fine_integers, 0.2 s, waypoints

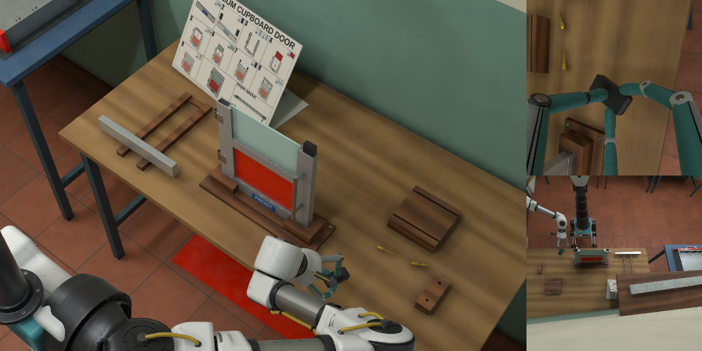R 574 -210 83, 52 -17 -84, -74 40 -54, 22, tips 0 -16 199, 18 4 201, -18 4 201. Base. Camera -183 -604 1569, 48 38 -79, 62 -79 0
57374,-20997,8347,-14255,22989,-6111,2242,0,-1558,19924,1826,376,20109,-1821,381,20107,0,0,0

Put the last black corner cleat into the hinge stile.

57951,-18856,15709,-8610,24277,-4615,790,0,-1553,19926,-458,109,19477,477,73,19456,6,-2,0
